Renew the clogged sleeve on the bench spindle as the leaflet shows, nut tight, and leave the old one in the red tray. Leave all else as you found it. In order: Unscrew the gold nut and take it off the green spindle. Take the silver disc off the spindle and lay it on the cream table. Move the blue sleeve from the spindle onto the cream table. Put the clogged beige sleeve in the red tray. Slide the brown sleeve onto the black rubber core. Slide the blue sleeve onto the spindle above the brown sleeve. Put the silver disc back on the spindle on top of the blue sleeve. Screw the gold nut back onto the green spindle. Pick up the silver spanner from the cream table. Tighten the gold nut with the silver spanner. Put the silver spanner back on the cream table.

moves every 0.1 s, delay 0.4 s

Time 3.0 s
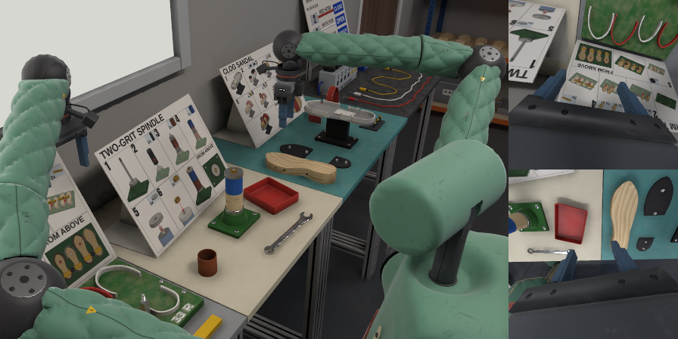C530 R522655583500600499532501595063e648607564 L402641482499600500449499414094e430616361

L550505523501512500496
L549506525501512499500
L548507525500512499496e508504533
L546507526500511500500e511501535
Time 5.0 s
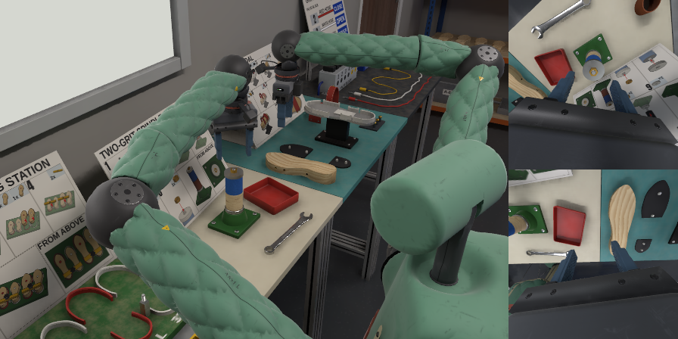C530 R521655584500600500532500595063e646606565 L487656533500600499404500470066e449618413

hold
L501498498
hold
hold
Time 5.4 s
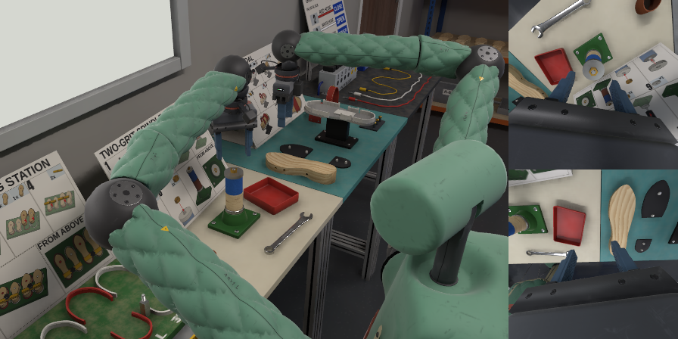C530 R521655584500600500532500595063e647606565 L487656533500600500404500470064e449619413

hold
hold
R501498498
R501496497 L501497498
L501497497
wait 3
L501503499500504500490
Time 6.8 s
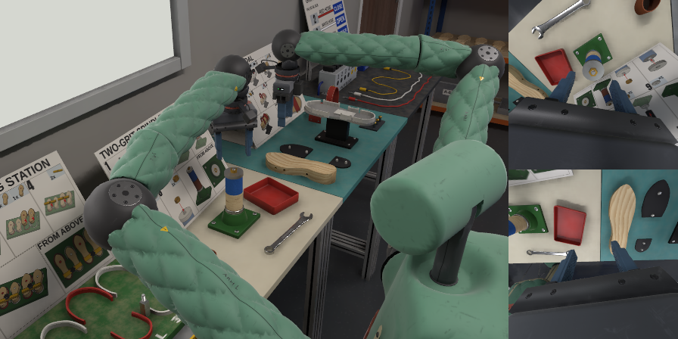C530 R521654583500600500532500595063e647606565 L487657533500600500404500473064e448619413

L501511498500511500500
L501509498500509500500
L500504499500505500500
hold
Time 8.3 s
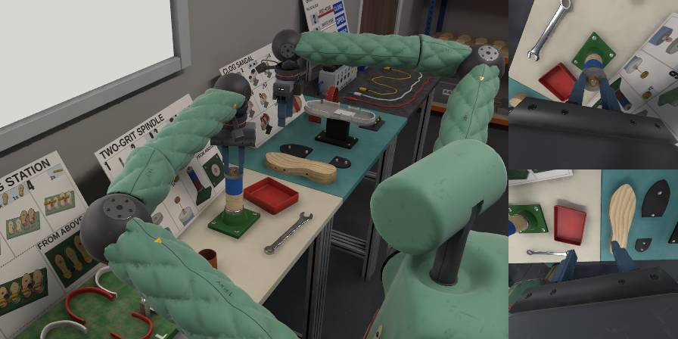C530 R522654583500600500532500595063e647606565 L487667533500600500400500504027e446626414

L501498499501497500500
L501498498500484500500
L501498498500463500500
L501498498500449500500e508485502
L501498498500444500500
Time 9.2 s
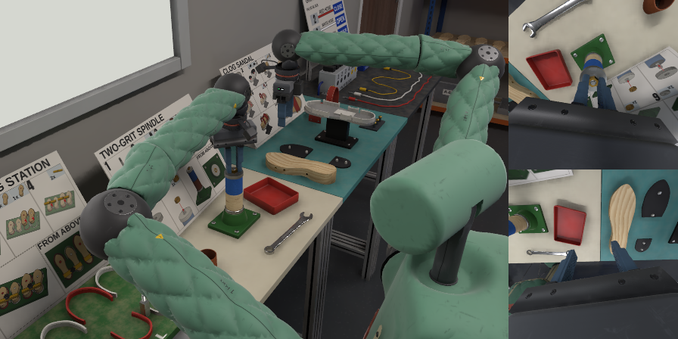C530 R522654583500600500532500595063e647606565 L487667533500600500409500458016e447622412

L500498498499444500500
L500498498499443501500e515480504
L500498498500444501500
L501498498500444501500e518478504
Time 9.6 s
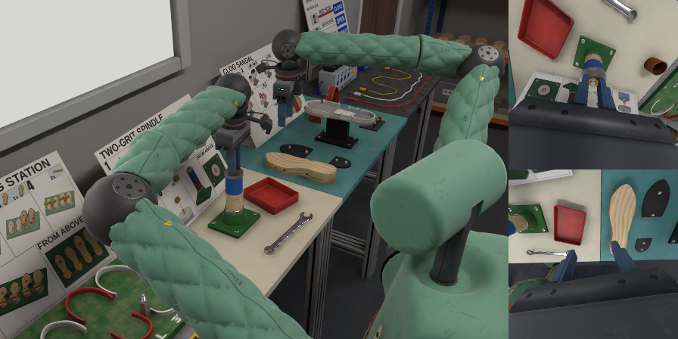C530 R522654583500600500532500595063e647606565 L487667533500600501471501404016e450614411

L500498498500444500500
L501498497499445500500e521478505
L501498497499444500500
L501498497499444501500
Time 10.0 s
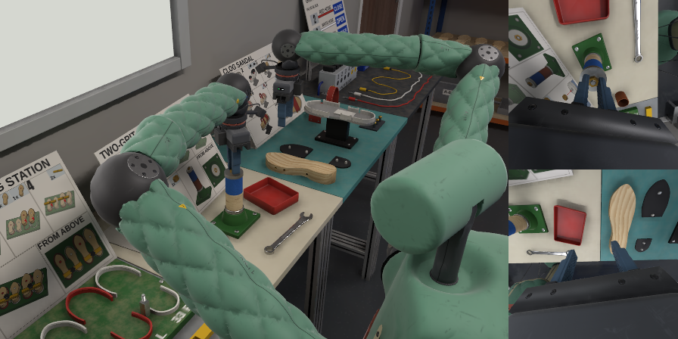C530 R522654583500600500532500595063e647606565 L487667533500600500551500414016e455604410

L501498497499443501500
L501498497499443500500e529478509
L501498497499444500500
L501498497499444501500
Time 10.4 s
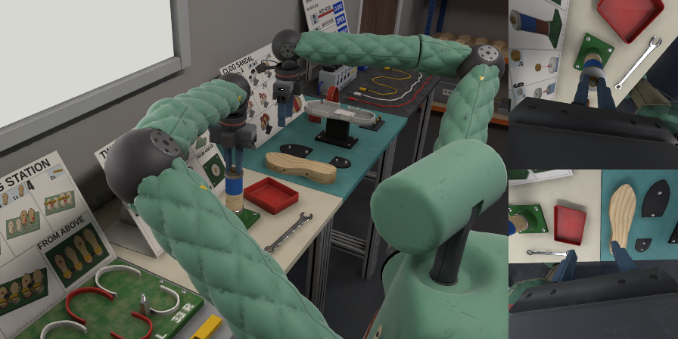C530 R522655583500600500532500595063e647606565 L486667533501600501598499479016e463593409

L501498497499446501500
L502498497499449500500e533484512
L502498498499450500500e522492511
L502498498499451501500e505503509
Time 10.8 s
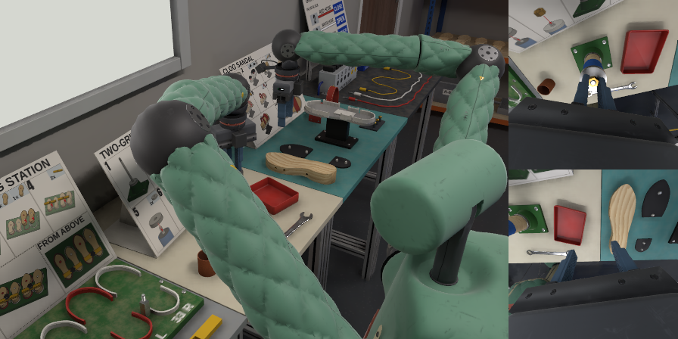C530 R522654583500600500532500595063e647606565 L486667533501600501580499560016e474582409

L501498498500452500500e501505509
L501498498500452500500e501505508
L502498498500452500500e497508508
L502498498500463500500e498507508
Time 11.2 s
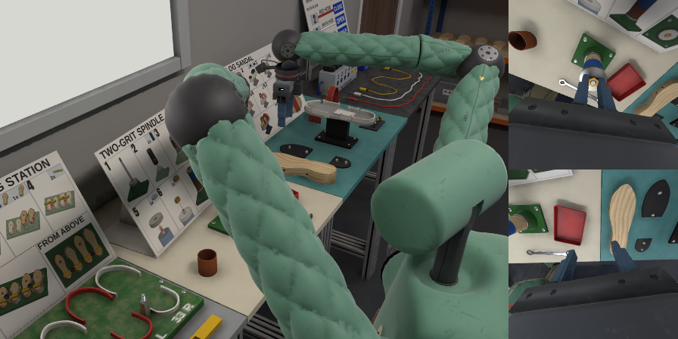C530 R522654583500600500532500595063e646606565 L486667533500600500515500599016e485574410

L502498498500480500500
L502498498500492500500
hold
hold
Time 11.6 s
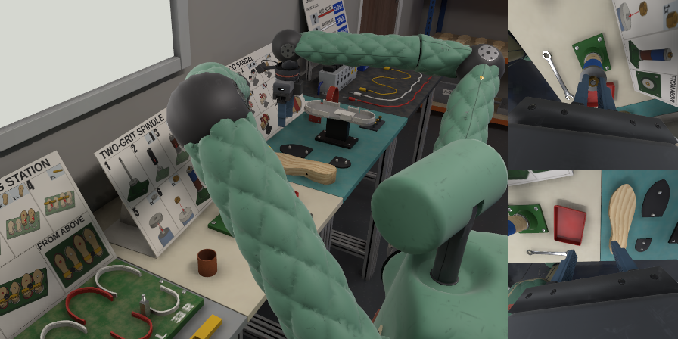C530 R522654583500600500532500595063e646606565 L486667533500600500446500584016e485574411

L502498498500501500515
L502498498500501500511
hold
hold
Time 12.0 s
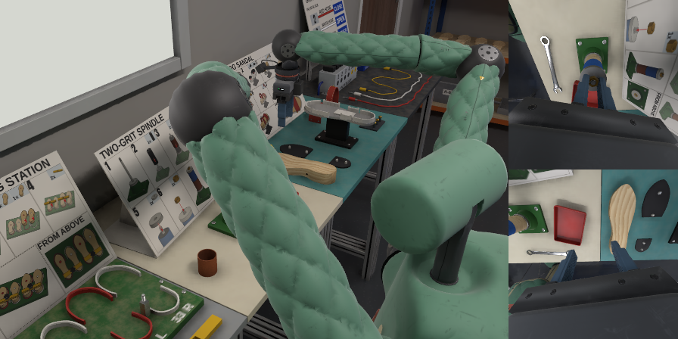C530 R522654583500600500532500595063e647606565 L486667533500600500431500572016e486573411

L500499499
hold
L500499499500501500500
L501498498500507500500
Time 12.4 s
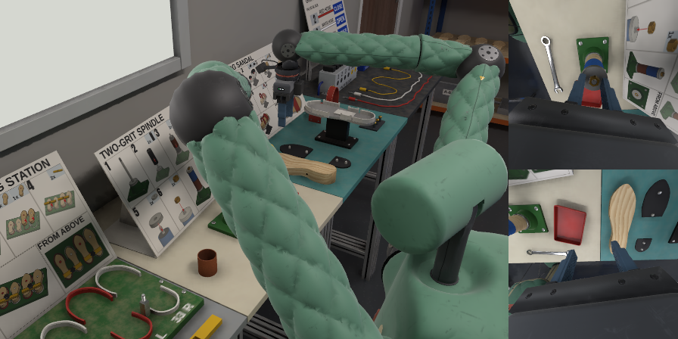C530 R522654583500600500532500595063e647606565 L487667533499600500431500573027e486573411

L501498498500516500500
L500498498500534500500
L500499499500549500500
L500499499500555500500
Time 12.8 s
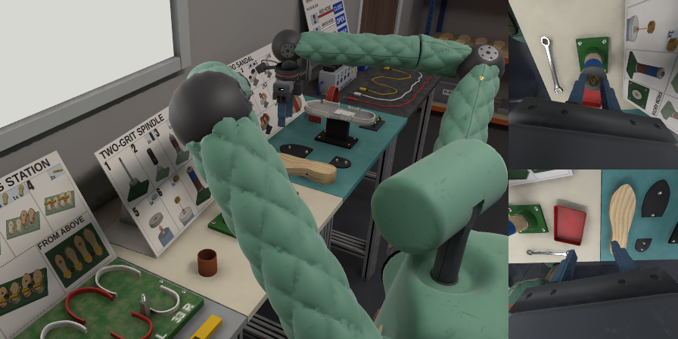C530 R522654583500600500532500595063e646606565 L487667533500600500432500574027e486573411

L501498499500555500500
L502498499500556500500
L501498498500557500500
L501499498500557500500e478530507
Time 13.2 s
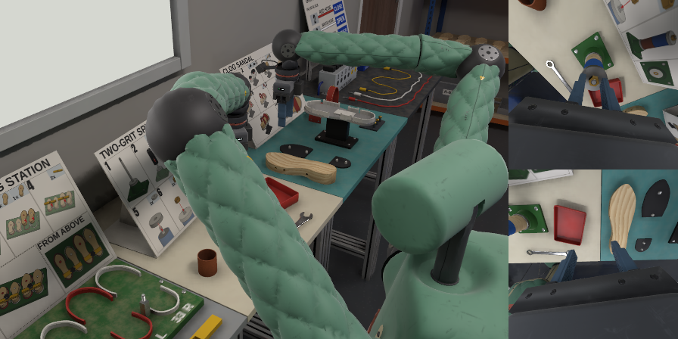C530 R522654583500600500532500595063e646606565 L486667533500600500481500598027e477579410

L500499499500555500500
L501499499500556500500
L501499499500556500500
L501499498500556500500e486529509
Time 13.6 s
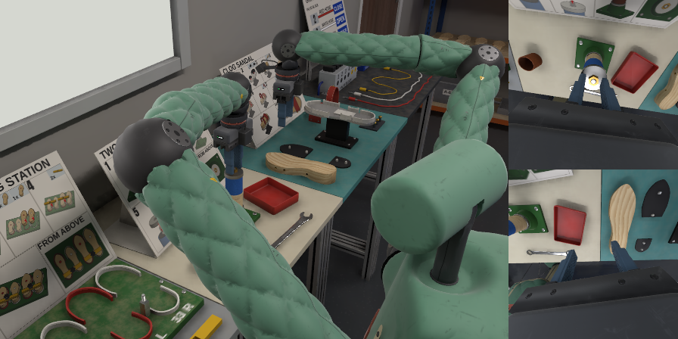C530 R522654583500600500532500595063e647606565 L486667533500600500561500580027e465590409

L500498498500555500500
L501498498500556500500
L501499499500555500500
L501499499500555500500e493525510
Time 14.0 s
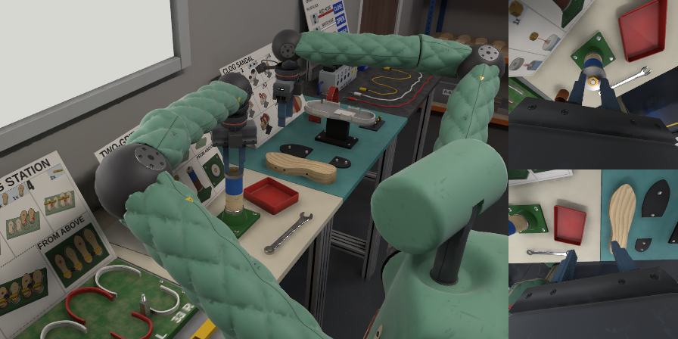C530 R522654583500600500532500595063e647606565 L487667533500600500600500509027e457601410

L501499499500556500500
L501498499500556500500
L501499498500556500500
L500499498500555500500e497520511
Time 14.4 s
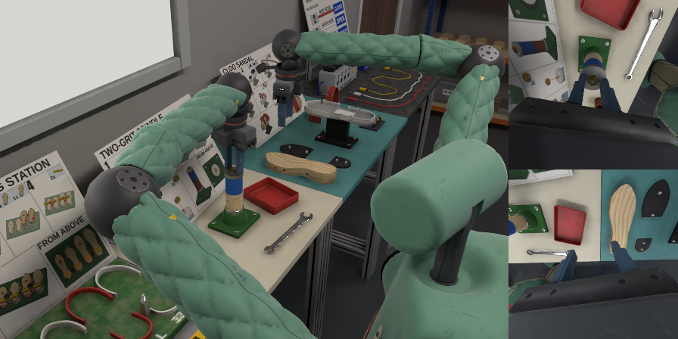C530 R522654583500600500532500595063e647606565 L486667533500600500573500432027e451612411

L500499499500556500500
L501498498500555500500
L501499498500556500500
L501498499500556501500
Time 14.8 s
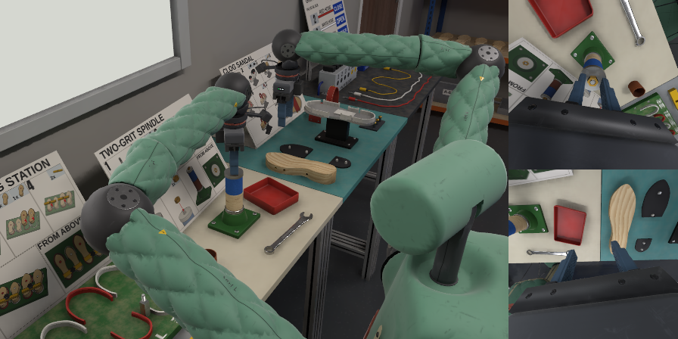C530 R522654583500600500532500595063e647606565 L487667533500600500510500400027e447621412

L501498499500553501500
L501498498500538500500
L501499498500522500500
L500499499500509500500
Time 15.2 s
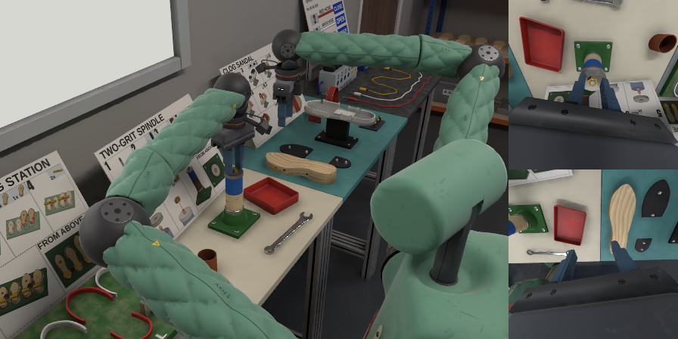C530 R522654583500600500532500595063e647606565 L486667533500600500425500433027e445628414

hold
hold
L501498498500500500482
hold
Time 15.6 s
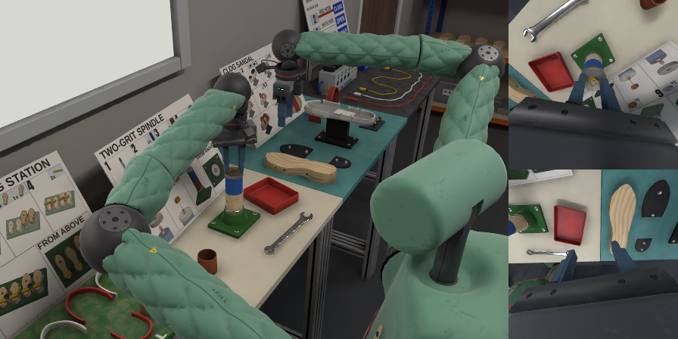C530 R522654583500600500532500595063e647606565 L487667533500600500403500476027e444633415

hold
hold
L501499499500498501500
L501499499500493501500
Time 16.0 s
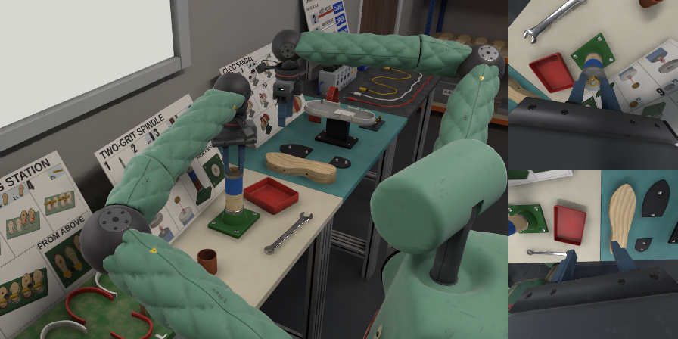C530 R522654583500600500532500595063e647606565 L487667533500600500403500477021e444633415

L501499499500484500500
L501499499500467500500e505492503
L500499499500451500500
L500499498500445500500
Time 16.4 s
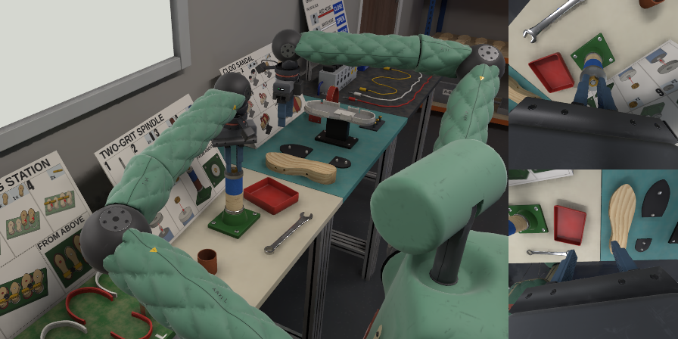C530 R522654583500600500532500595063e647606565 L487667533500600500403500474016e444633415

L500499498500444500500
L500499498500445500500
L500499498500444500500e508484501
L500499498500444501500
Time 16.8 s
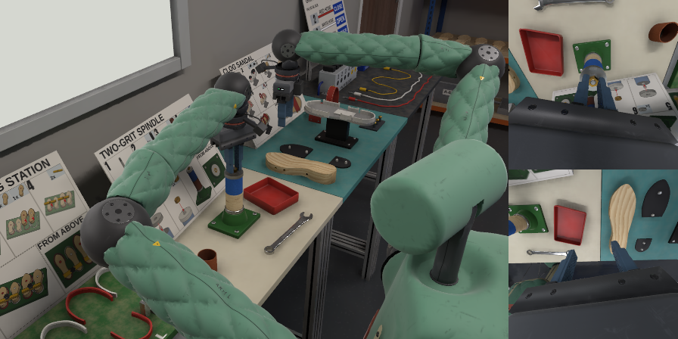C530 R522654583500600500532500595063e647606565 L487667533500600500431500427016e445629414

L500499498500443501500
L500498498500443501500
L500498498500445500500
L500498497500445500500e512481502
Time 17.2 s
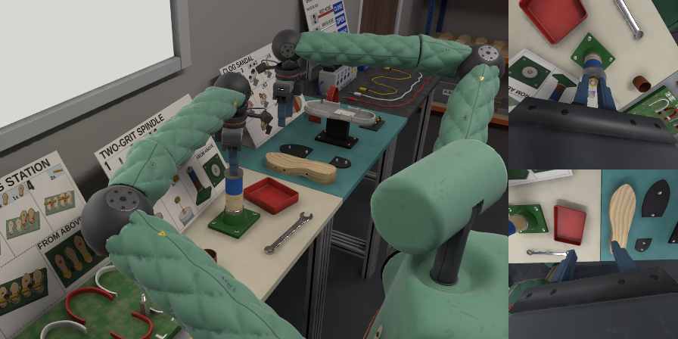C530 R522655583500600500532500595063e647606565 L487667533501600500506500400016e447622413

L500498497500445500500
L501498497499444501500
L501498497499445501500
L501498497499445500500e518479505
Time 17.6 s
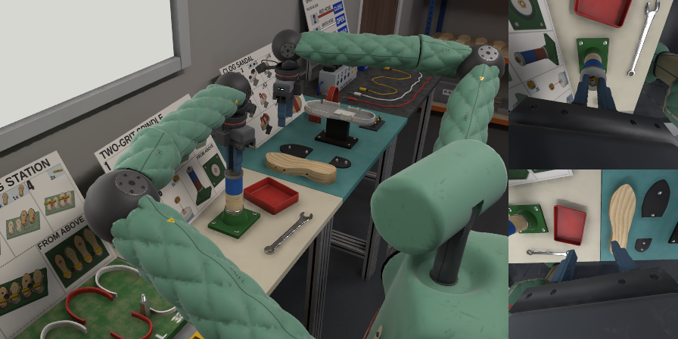C530 R522655583500600500532500595063e647606565 L487667533501600500579500439016e450614411

L501498497499445500500
L501498497499445500500
L501498497499444501500
L501498497499445501500
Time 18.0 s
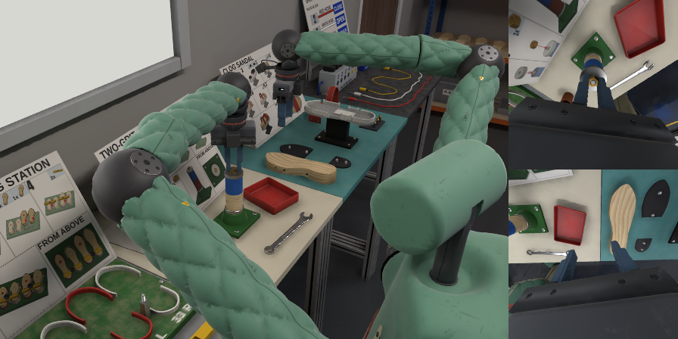C530 R521654583500600500532500595063e647606565 L486667533500600501599500517016e455603409

L502498497499444500500e527477508
L502498497500444500500
L502498498500444501500
L502498498499444500500
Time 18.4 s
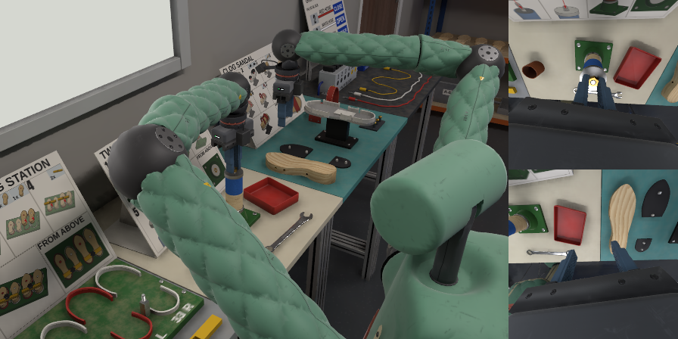C530 R522654583500600500532500595063e647606565 L486667533500600500554500584016e463593409

L502498498499449500500
L502498498500462500500
L502498498500478500500
L501499498500491500500
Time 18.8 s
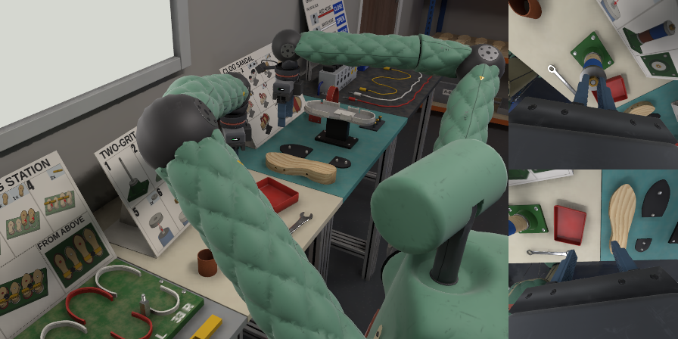C530 R522654583500600500532500595063e647606565 L486667533500600501474499597016e475581409

hold
L502499498500500500500
hold
L502499498500500500515
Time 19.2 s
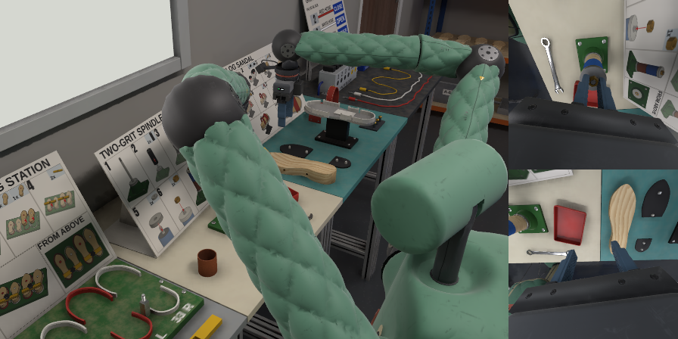C530 R522654583500600500532500595063e646606565 L486667533500600500432500573016e484574410

L502499498500500500511
hold
L501498499
L500498499
hold
L500498499500502500500
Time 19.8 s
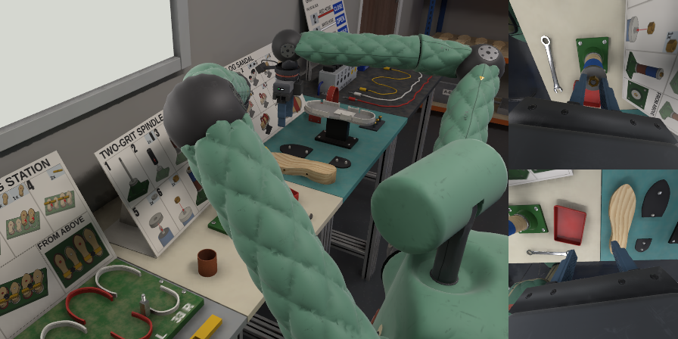C530 R522654583500600500532500595063e647606565 L487667533500600500431500572031e484574410

L501498499500507500500
L501499498500516500500
L500499498500534500500
L500499498500549500500
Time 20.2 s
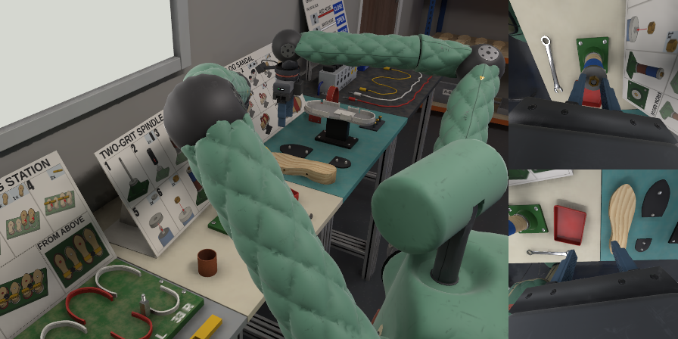C530 R522654583500600500532500595063e646606565 L487667533500600500431500572027e484574410

L500499499500555500500
L501499499500555500500e475529507
L501498498500557500500
L501498498500555500500
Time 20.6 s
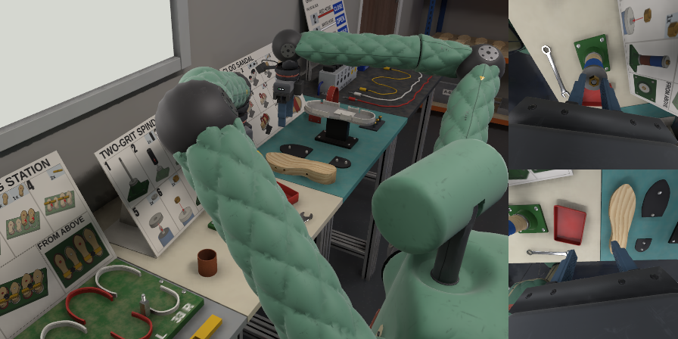C530 R522654583500600500532500595063e646606565 L487667533500600500453500588027e479577410

L501499499500556500500
L501499499500556500500
L500499498500556500500
L500498498500555500500e485528508
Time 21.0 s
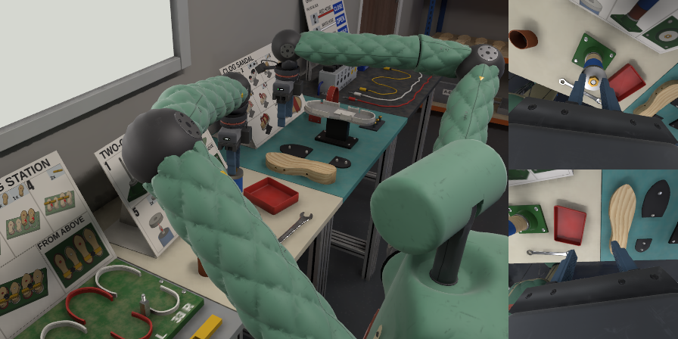C530 R521655583500600500532500595063e647606565 L486667533500600500533500594027e467588409

L501498499500557500500
L501498499500555500500
L501500498500556500500e490527509
L500499498500555500500
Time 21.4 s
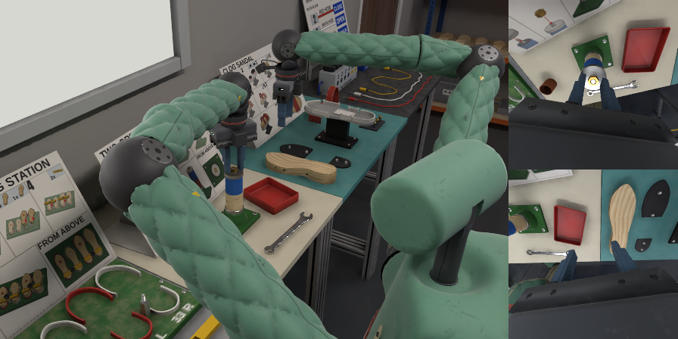C530 R521654583500600500532500595063e647606565 L487667533500600500592500540027e458600409

L501499499500557500500
L501498499500555500500
L501499499500555500500
L501499499500556500500e496522510
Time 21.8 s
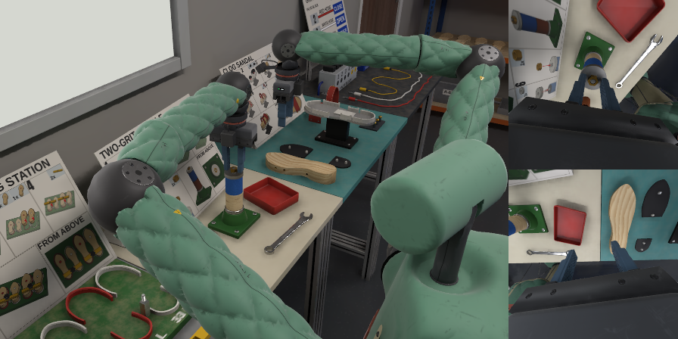C530 R522654583500600500532500595063e647606565 L486667533500600500591500459027e452609410

L501499498500556500500
L501498498500556500500
L500498498500555500500
L500499499500557500500
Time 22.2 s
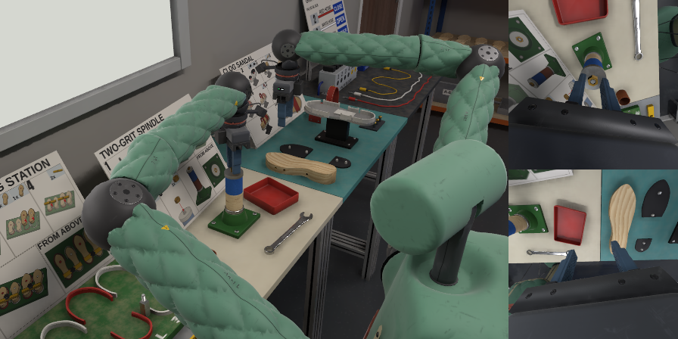C530 R522654583500600500532500595063e647606565 L486666533500600500530500405027e448619412

L501499499500555500500
L501499498500551500500e501514510
L501498499500539500500
L501498498500522501500
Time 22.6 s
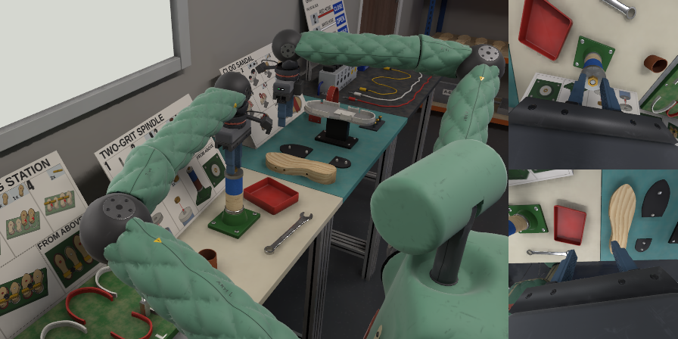C530 R522654583500600500532500595063e647606565 L487666533500600500449500414027e445627414

L501499498500509501500
hold
L500498499500500500500
L501498499500500500481
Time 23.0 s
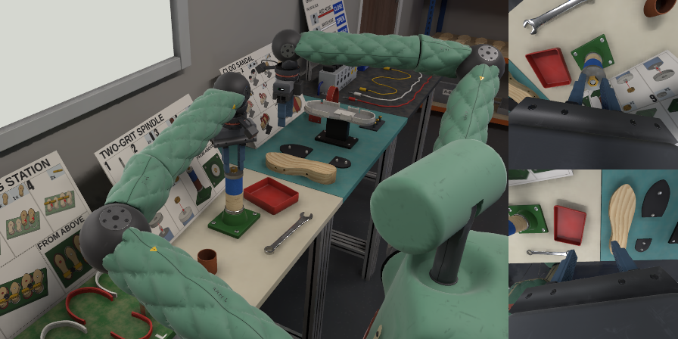C530 R522654583500600500532500595063e647606565 L486667533500600500405500469027e444632415

hold
hold
hold
L501498498500499500500
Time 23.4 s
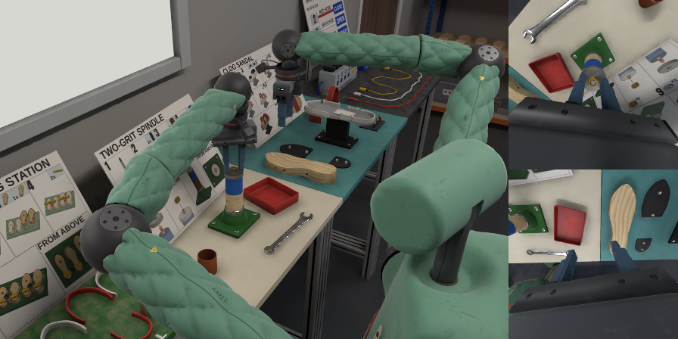C530 R522654583500600500532500595063e647606565 L486667533500600500403500477027e444633415

L501498498500493500500
L501498498500483500500
L501498499500467500500
L501498499500452500500
L500498498500446500500
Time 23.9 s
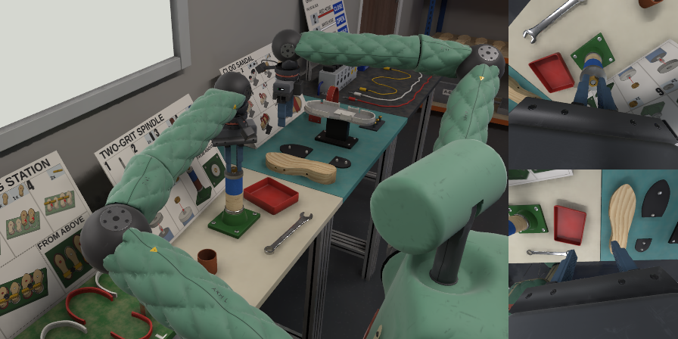C530 R522654583500600500532500595063e647606565 L487667533500600500403500476016e444633415

L500498498500443500500
L500498498500444500500e507485501
L500498498500445500500
L500498498500444500500
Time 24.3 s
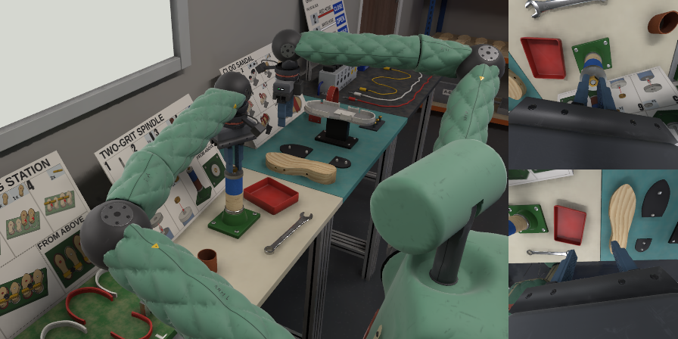C530 R522654583500600500532500595063e647606565 L487667533500600500423500436016e445630415

L500498498500444500500
L500498498500443501500e510482502
L500498498500443501500
L500498498500443500500
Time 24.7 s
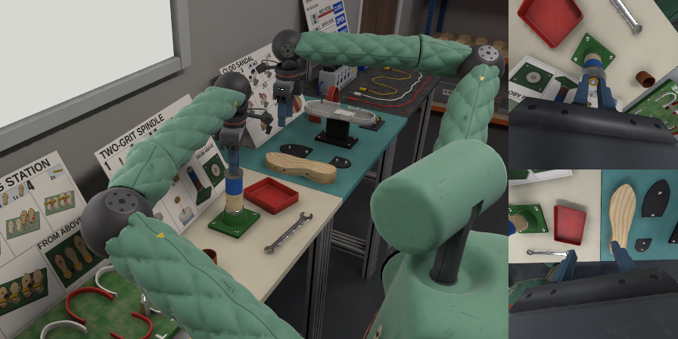C530 R522654583500600500532500595063e647606565 L487666533500600500497500400016e447622413

L500498497500445500500e513481503
L501498497499443500500
L501498497499445501500
L501498497499445501500
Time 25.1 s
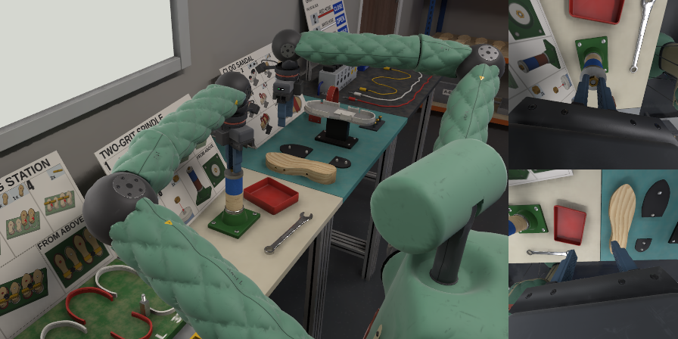C530 R522654583500600500532500595063e647606565 L487666533500600500572500431016e450614411

L501498497500443500500e519478505
L501498497500444500500
L501498497499444500500
L501498497499444500500
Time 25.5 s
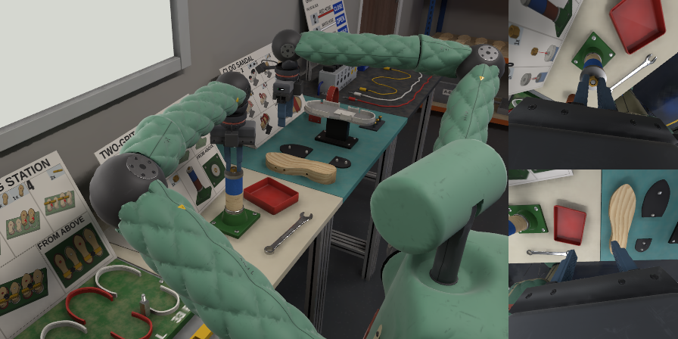C530 R522655583500600500532500595063e647606565 L486666533500600500600500506016e455604410

L502498497499444500500
L502499498499443500500e529478509
L502499498499444500500
L502499498499445500500
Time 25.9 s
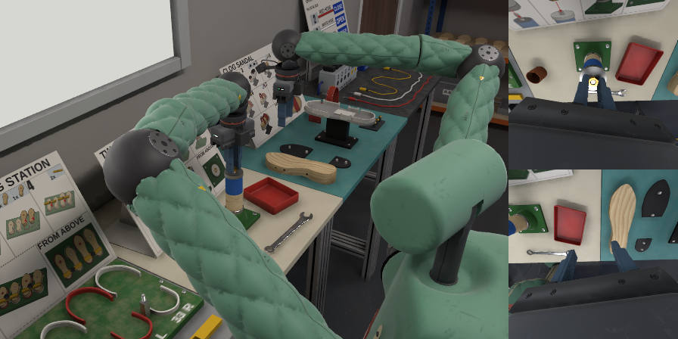C530 R522654583500600500532500595063e647606565 L486666533500600501562499578016e462593409

L502499498499448500500
L502499498499463501500
L502499498500479500500
L501499498500491500500
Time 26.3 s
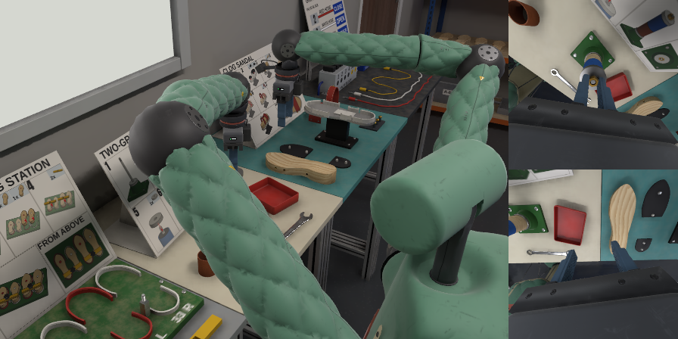C530 R522654583500600500532500595063e647606565 L486666533500600501483500599016e473582409

hold
hold
L502499498500500500515
L502499498500500500511
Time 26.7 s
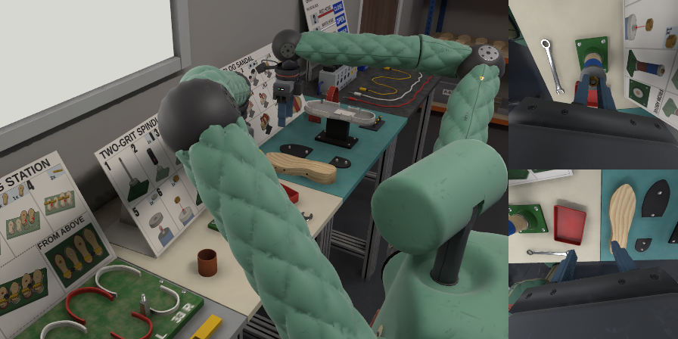C530 R522654583500600500532500595063e646606565 L486666533500600500433500574016e482575410

hold
hold
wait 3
L500498499
L500498499500502500500
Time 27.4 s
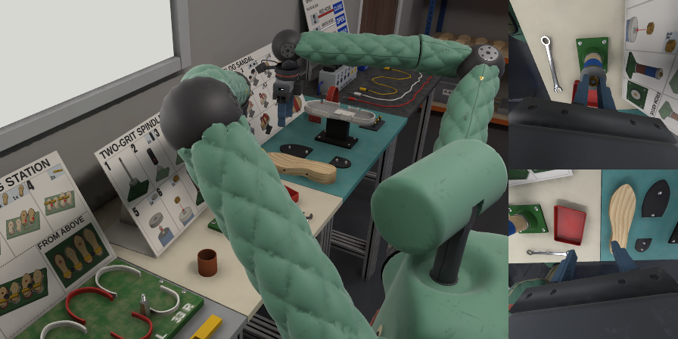C530 R522654583500600500532500595063e647606565 L486666533500600500431500572016e483575410

L500499499500507500500
L500499498500516500500
L501498498500534500500
L501498499500549500500
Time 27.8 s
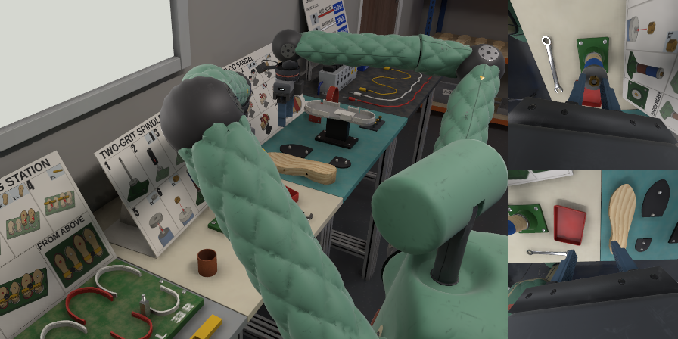C530 R522654583500600500532500595063e646606565 L487666533500600500431500572027e483575410

L500499499500554500500
L501499499500555500500e474529506
L501498498500557500500
L501498498500556500500
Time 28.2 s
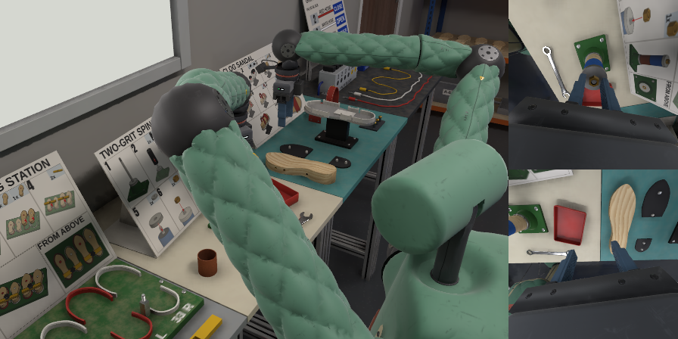C530 R522654583500600500532500595063e646606565 L487666533500600500454500589027e478578409

L501499499500556500500
L501499499500556500500e482530509
L501499499500555500500
L501498498500555500500
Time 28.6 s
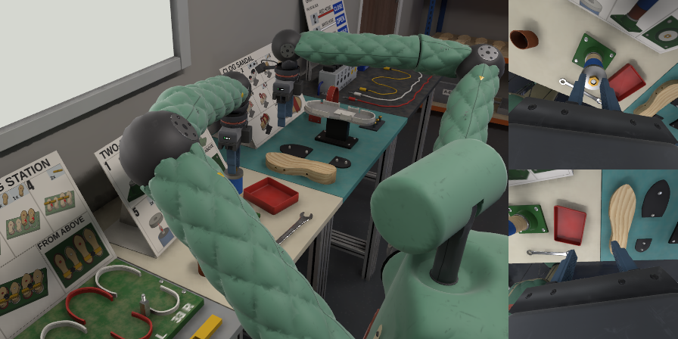C530 R521654583500600500532500595063e647606565 L486666533500600500533500594027e466589409

L500498498500556500500
L500499498500555499500e489527509
L501499499500555500500
L501499499500556500500
